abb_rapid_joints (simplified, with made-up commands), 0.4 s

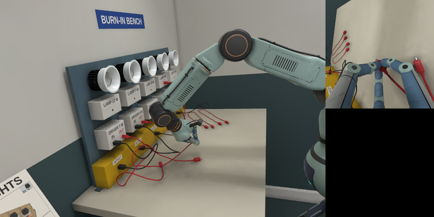R joints -16 46 79 -37 82 -33, 475 3 868, -27 -66 -70, 27 64 -72, 5, tips 0 -6 143, 11 4 145, -12 4 145. Torso joints 229. Base. Camera 180 926 1298, 41 -87 -27, -91 -39 -13
MoveAbsJ [-16.4,45.6,79.0,-36.7,81.8,-33.2], v10, fine, tool0;
g_MoveTo 4.6;
Set_thumb [0.0,-6.2,142.9];
Set_index [11.3,3.7,145.4];
Set_middle [-12.2,3.9,145.0];
Set_torso [229.5];
Set_base [0.0,0.0,0.0];

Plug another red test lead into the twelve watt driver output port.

MoveAbsJ [-16.4,44.5,81.6,-36.9,80.7,-32.4], v30, fine, tool0;
g_MoveTo 13.7;
Set_thumb [0.0,5.5,135.7];
Set_index [-18.7,-7.6,122.4];
Set_middle [17.8,-7.2,123.0];
